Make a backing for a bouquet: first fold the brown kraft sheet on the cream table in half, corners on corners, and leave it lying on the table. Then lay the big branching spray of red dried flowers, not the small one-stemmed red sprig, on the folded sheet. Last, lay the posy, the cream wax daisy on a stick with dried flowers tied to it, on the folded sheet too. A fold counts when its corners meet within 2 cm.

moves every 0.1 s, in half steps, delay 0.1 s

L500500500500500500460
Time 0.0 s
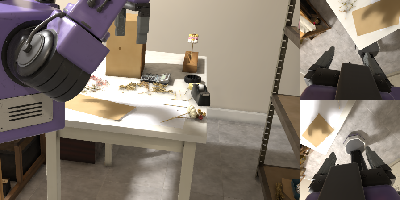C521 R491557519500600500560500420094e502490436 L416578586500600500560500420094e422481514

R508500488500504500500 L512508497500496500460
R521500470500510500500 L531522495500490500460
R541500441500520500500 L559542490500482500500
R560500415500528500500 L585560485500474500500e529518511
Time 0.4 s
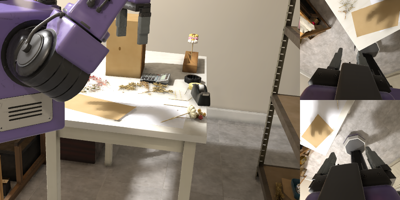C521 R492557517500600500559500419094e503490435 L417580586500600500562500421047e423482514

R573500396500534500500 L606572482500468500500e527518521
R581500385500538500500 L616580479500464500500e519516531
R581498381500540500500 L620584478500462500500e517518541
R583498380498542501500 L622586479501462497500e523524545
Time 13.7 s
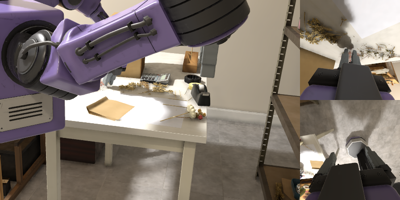C521 R535557455500600500490500400094e518512374 L465630636475588540415500447014e439532558

hold
hold
hold
hold
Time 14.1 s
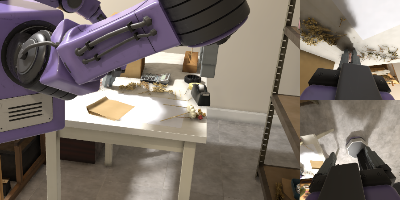C521 R535557455500600500490500400094e518512374 L465632637475588540415500447014e439535559

L498504501500500500497
hold
L499504503500500500497
hold
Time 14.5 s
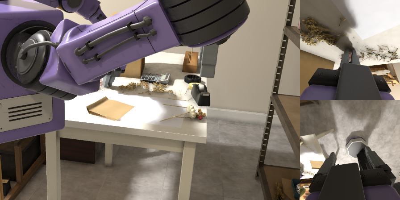C521 R535557455500600500490500400094e518512374 L464632636475588540415500447008e439535559

L502504504500500500497
hold
hold
hold
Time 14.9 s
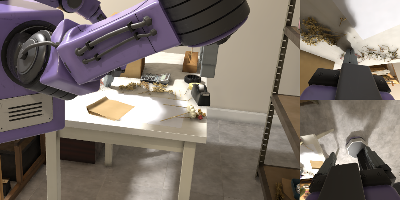C521 R535557455500600500490500400094e518512374 L465632637475588540415500447001e439535559

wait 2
L500500500
L501484497
L503464497
L506436493
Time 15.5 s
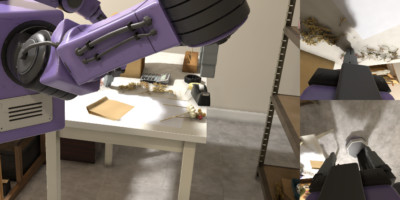C521 R535557455500600500490500400094e518512374 L465632637475588540415500447001e439534559

L507418490
L506422489
L505436491
L502460495
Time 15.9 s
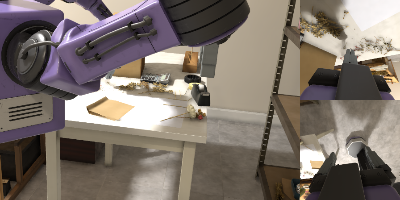C521 R535557455500600500490500400094e518512374 L465623636475588540415500447001e438526557

hold
hold
hold
hold
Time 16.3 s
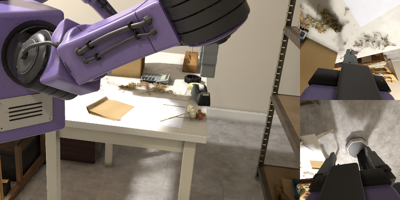C521 R535557455500600500490500400094e518512374 L466617635475588540415500447001e437522556

L501500488500486500500
L502500477500470500500
L506500460500446500500
L509500447500428500500
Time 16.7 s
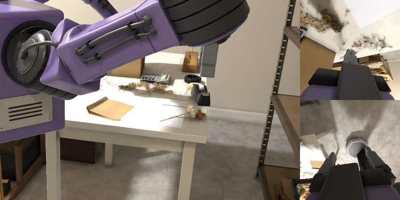C521 R535557455500600500490500400094e518512374 L466616633472588538420500440001e438523556

L512502435500414500500
L512502431498408501500
L513504428498404501500
L515504427498404501500
